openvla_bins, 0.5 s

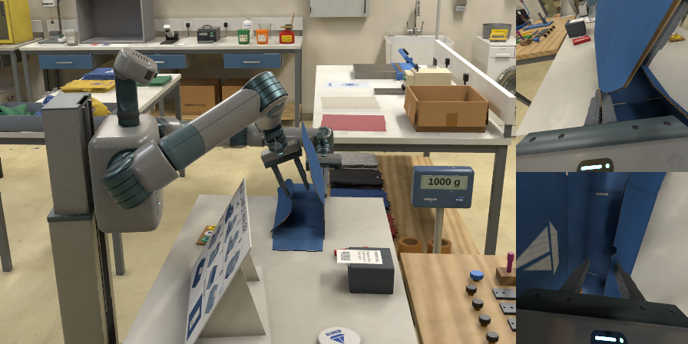R 131 59 2117, 38 84 38, -92 33 20, 60. L 227 75 2184, -8 78 -62, -99 -1 11, 3. Base. Camera 1617, -2 -95 -33

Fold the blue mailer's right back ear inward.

120 98 106 81 44 77 0 128 128 128 128 128 128 0 128 128 128
